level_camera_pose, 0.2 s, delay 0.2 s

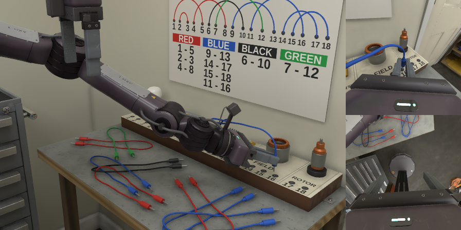R -156 133 633, 0 100 0, 52 0 -85, 110. L 248 421 845, 93 36 11, 12 0 -99, 11. Base. Camera 512, 0 34 94, 100 0 0
R461533408500600500552500415110 L562605461593536511512500401011 B500500500

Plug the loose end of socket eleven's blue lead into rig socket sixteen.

L562606461593536511512500401000
